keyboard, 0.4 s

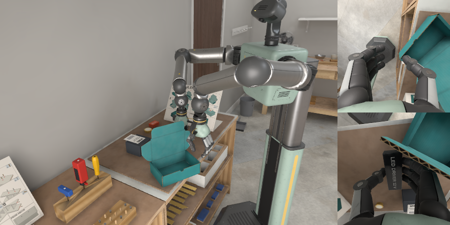R 56 703 1234, 1 100 0, -54 0 -84, 30, tips 0 -24 144, 23 24 146, 0 24 146, -23 24 146. L 123 620 961, 1 100 -1, -84 1 55, 40, tips 0 30 145, 23 -28 147, 0 -28 147, -23 -28 147. Base. Camera 1654, -1 40 92, 100 3 0

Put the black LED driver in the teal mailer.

R> d11 r6 w28 x15 L> a53 f35 w7 e15
